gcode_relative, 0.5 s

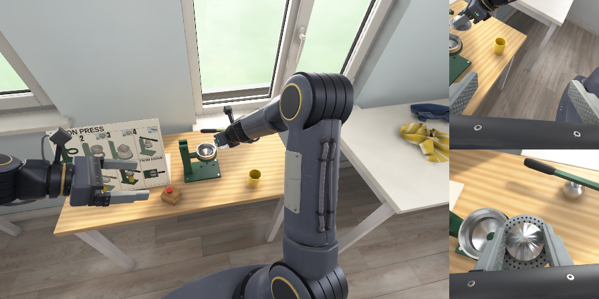R 619 -237 200, 65 12 -75, 18 -98 0, 43. L 370 63 407, 5 -86 -51, -96 -18 22, 110. Base. Camera 47 -28 801, 63 -24 -74, -36 -93 0

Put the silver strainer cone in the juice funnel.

T1 G91 G1 X-10.9 Y56.5 Z-12.4 A-0.2 B0.1 C1.4 S33.3
T2 G91 G1 X0.1 Y0.4 Z-0.1
